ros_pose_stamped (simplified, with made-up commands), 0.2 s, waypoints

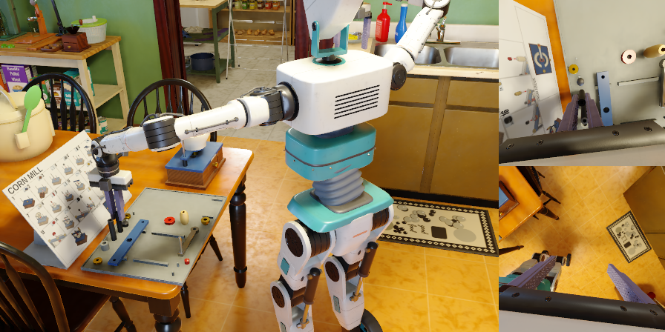R 364 -355 1215, 0 0 -100, 0 -100 0, 128. L 322 651 833, 0 0 -100, -70 -71 0, 17. Base. Camera -1022 916 1732, 76 -43 -49, -51 -86 -3
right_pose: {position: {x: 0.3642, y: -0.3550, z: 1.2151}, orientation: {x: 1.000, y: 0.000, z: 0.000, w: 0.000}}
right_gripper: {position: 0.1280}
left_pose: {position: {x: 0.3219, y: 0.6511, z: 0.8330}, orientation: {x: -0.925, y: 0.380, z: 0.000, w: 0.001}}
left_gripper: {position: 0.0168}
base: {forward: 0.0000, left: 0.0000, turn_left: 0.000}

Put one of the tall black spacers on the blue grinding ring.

left_pose: {position: {x: 0.3235, y: 0.6478, z: 0.8570}, orientation: {x: -0.925, y: 0.380, z: 0.000, w: 0.001}}
left_gripper: {position: 0.0000}
base: {forward: 0.0002, left: 0.0000, turn_left: 0.000}
